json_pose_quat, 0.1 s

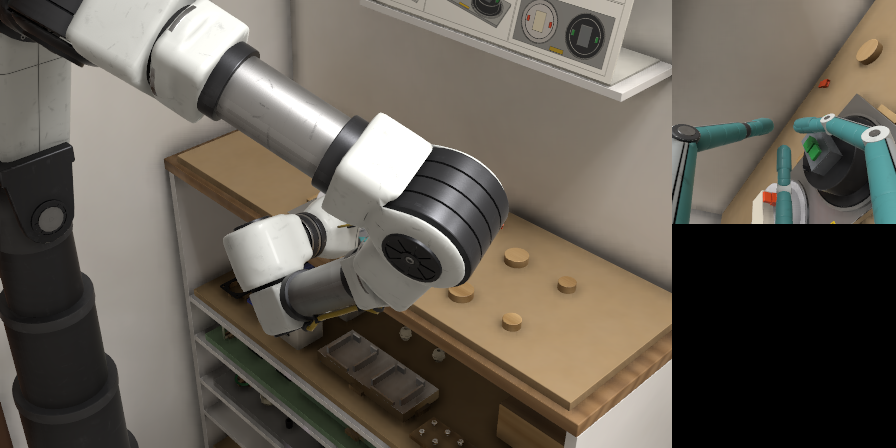R 462 -204 972, 97 12 -23, -22 -3 -97, 24, tips 0 -19 199, 16 9 199, -16 9 200. Base. Camera -375 -1000 1688, 56 63 -55, 74 -67 -2
{"arm": {"position": [0.462, -0.204, 0.972], "rotation": [0.466, -0.588, 0.516, -0.412], "gripper": 0.024, "thumb": [0.000, -0.019, 0.199], "index": [0.016, 0.009, 0.199], "middle": [-0.016, 0.009, 0.200]}, "base": [0.000, 0.000, 0.000]}

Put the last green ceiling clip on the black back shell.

{"arm": {"position": [0.462, -0.204, 0.964], "rotation": [0.463, -0.584, 0.522, -0.415], "thumb": [0.000, -0.018, 0.199]}}
